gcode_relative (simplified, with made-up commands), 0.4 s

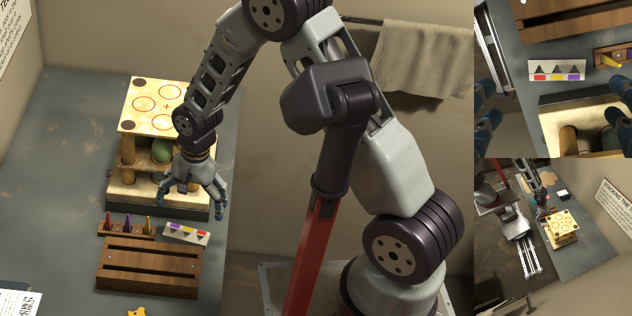R 563 325 887, 0 0 -100, 33 95 -1, 114, tips 18 -65 147, 18 64 147, -18 64 147, -18 -64 147. Base. Camera -454 435 2054, 70 -13 -70, -10 -99 9

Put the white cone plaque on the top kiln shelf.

G91 G1 X0.2 Y0.2 Z-60.1 A0.0 B0.0 C0.0 S114.0
